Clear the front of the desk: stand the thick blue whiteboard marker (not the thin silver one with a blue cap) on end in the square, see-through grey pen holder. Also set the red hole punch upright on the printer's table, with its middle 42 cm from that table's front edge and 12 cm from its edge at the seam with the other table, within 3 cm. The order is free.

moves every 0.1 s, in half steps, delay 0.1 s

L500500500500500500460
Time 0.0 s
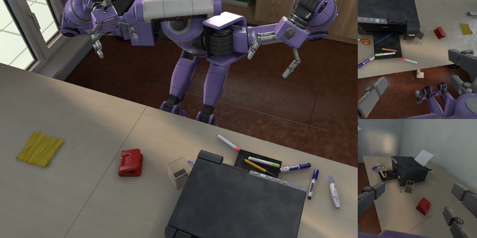C551 R430703509544527414412496453128e352742601 L560706475448581471416459535128e619720542

L507512491504494500460
L519532476513484500460
L528544466519478499500
L531548463522472500460
L529546463521470499460
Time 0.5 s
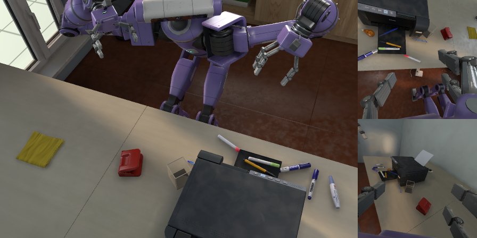C551 R430703509544527414412496453128e352742601 L564713470452583474413455519088e619718543

L526544467521470499460e497488499
L525542469521468499467e498490494
L525540469518468497500
L523536470518468497500
L524536472518468497500
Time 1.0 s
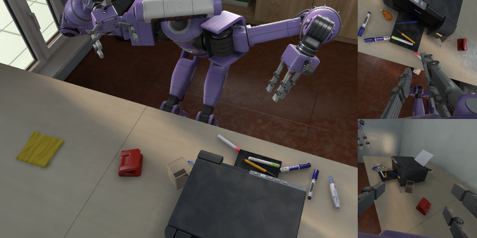C551 R430703509544527414412496453128e352742601 L572725461460589478412456484028e618715543

L522536473518468497500
L522536473518468497500
L522534473518468496500e494486485
L522534474516466496500e496490482
L521534475516466496500e496490482
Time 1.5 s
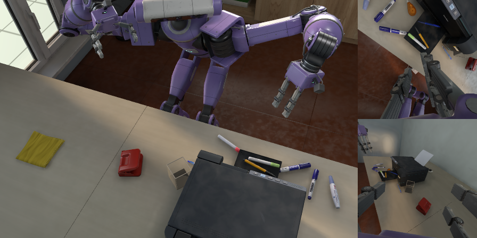C551 R430703509544527414412496453128e352742601 L578735453468593483421464450028e616710540

L521534475515466494500e492486479
L520534473515466494500e492488479
L522534473513466495500e493490477
L522534473512466493500
L522534474512466493500
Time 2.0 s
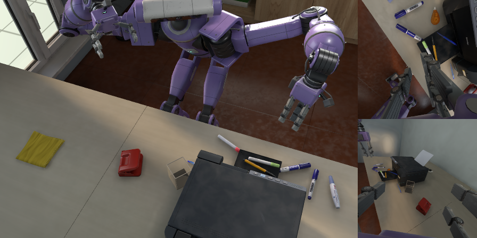C551 R430703509544527414412496453128e352742601 L584745446477597488441476423028e615707534

L520534473511466494500
L522536473511466494500
L524536472510466492500
L524538472510464492500
L522540473510464492500e492506467
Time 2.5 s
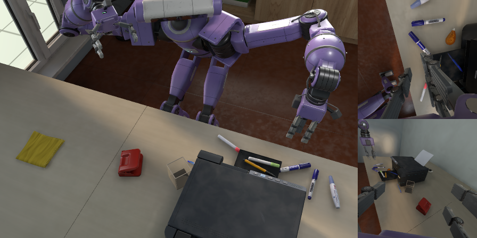C551 R430703509544527414412496453128e352742601 L590754438487599493469489406028e612704526

L522544473508466493500e493510464
L524546472507466491500
L524550472507466491500
L521554475505468492500
L516556479505470492500
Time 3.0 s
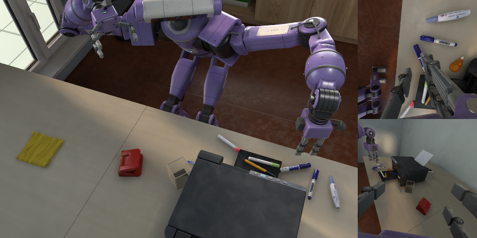C551 R430703509544527414412496453128e352742601 L596768430496600498501498400028e610706516

L511556485503478492500
L505556492500488496500
L504540499
hold
hold
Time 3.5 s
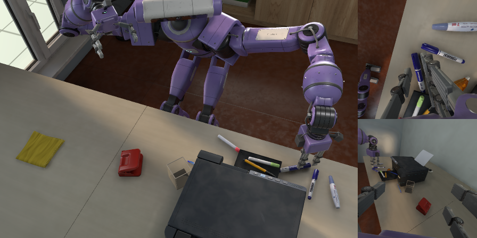C551 R430703509544527414412496453128e352742601 L598781428500600500516500401028e608708511

hold
hold
L498520501
L496540501
L498546501
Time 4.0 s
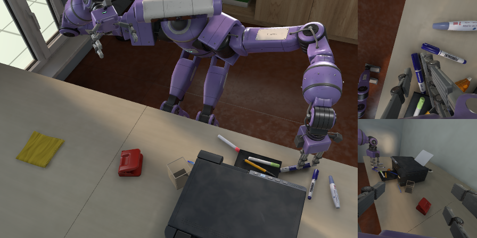C551 R430703509544527414412496453128e352742601 L598783428500600500515500401028e608708511

L500540500
L500532500
L501524502
L500512500
hold
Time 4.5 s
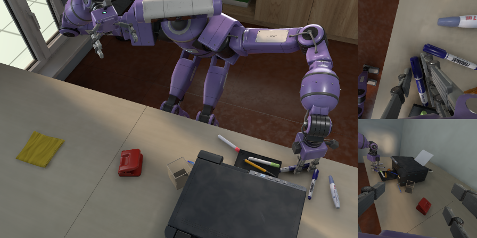C551 R430703509544527414412496453128e352742601 L598793428500600500515500401028e607709509

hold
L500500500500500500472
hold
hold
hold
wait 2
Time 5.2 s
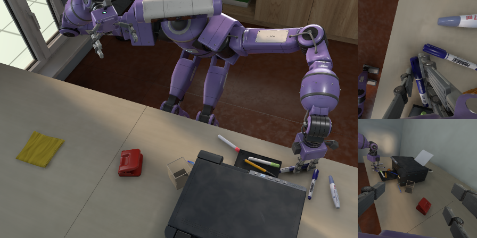C551 R430703509544527414412496453128e352742601 L598793428500600500515500401018e607709509

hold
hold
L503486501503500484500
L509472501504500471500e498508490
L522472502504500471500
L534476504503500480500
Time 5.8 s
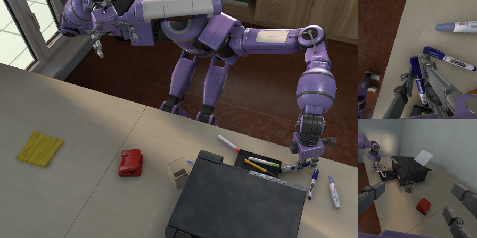C551 R429703509544527414412496453128e352742601 L599789428513599502515500401019e607709508

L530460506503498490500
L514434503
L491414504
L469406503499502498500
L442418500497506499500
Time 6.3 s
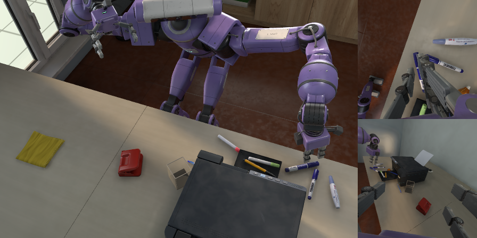C551 R430703509544527414412496453128e352742601 L602772429520598503516499401008e607708510

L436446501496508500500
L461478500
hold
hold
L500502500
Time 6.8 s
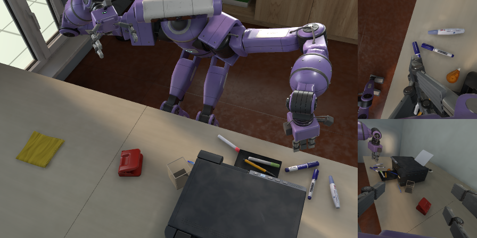C551 R430703509544527414412496453128e352742601 L593763429521598500512497401000e607707509

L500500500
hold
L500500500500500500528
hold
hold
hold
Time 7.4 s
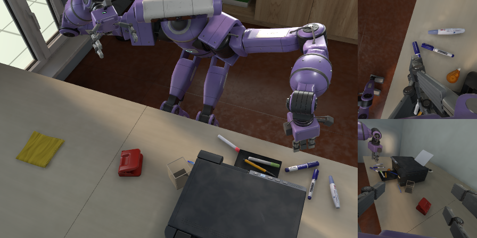C551 R430703509544527414412496453128e352742601 L593763429521598500512497401000e607707509

hold
hold
hold
hold
L520524501500496511500
L541550502500494522500
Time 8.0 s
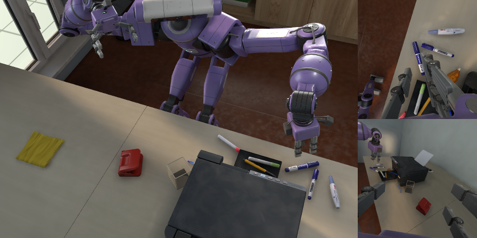C551 R430703509544527414412496453128e352742601 L593763429521598500512497401028e607707509

L550560502499492526500
L548556501498492524500
L540550500499496515500
L534542500498498507500
L520524501
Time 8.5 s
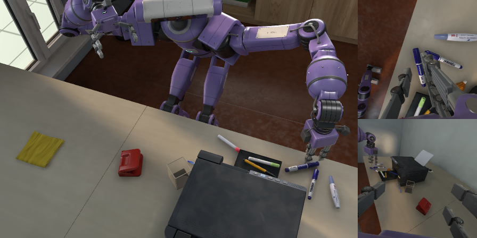C551 R430703509544527414412496453128e352742601 L604777429501600500518500402028e608706513

L507506502
hold
hold
L500522500
L500542500
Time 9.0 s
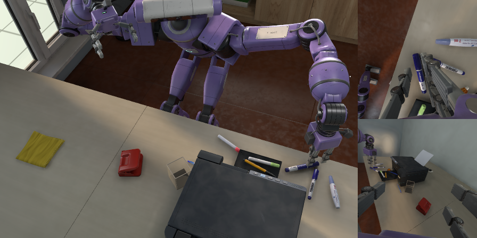C551 R430703509544527414412496453128e352742601 L607780430500600500518500402028e609706513

L500546500
L500540500
L500532500
L500524500
L500514500e504510499
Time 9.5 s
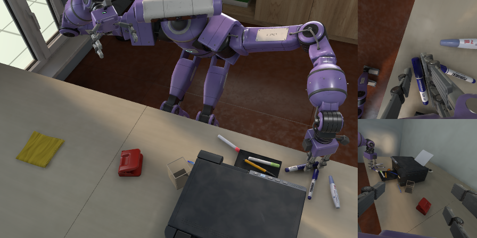C551 R430703509544527414412496453128e352742601 L607791430500600500518500402028e608708511

Le503506503
hold
hold
L500498500500500500472
hold
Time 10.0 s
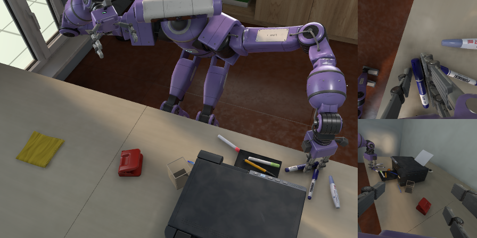C551 R430703509544527414412496453128e352742601 L607793430500600500518500402028e608708511

hold
hold
hold
hold
hold
hold
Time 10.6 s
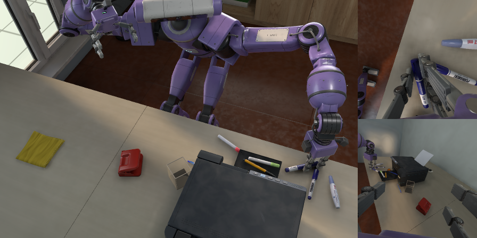C551 R430703509544527414412496453128e352742601 L607792430500600500518500402018e608708511

L504468500
L507434502
L496408501
L478402498
L453410494500504500500e500500500
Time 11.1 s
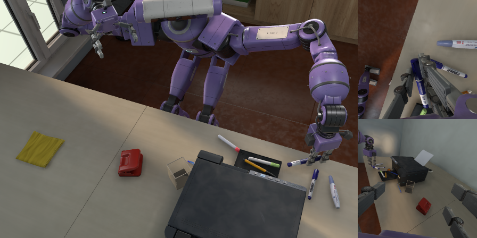C551 R430703509544527414412496453128e352742601 L607780430500600499518499402018e609706514

L430422490496508500500e500506496
L412436488489514498500
L403448487483522496500
L403454487479526495500
L405456487477528496500
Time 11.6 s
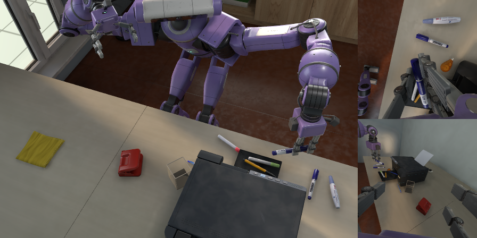C551 R430703509544527414412496453128e352742601 L588760427503600491507491401018e609706514

L411458486478528493500
L416462487478528491500
L419464488477528490500e498512484
L423464488477528490500
L426464490478528487500
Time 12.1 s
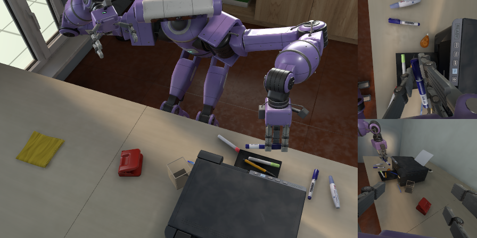C551 R429703509544527414412496454128e352742601 L564748424505595468480470407018e608707511

L427466489478528487500
L427466489477526485500
L428466491478526482500
L428466491478526482500
L427468489478524481500
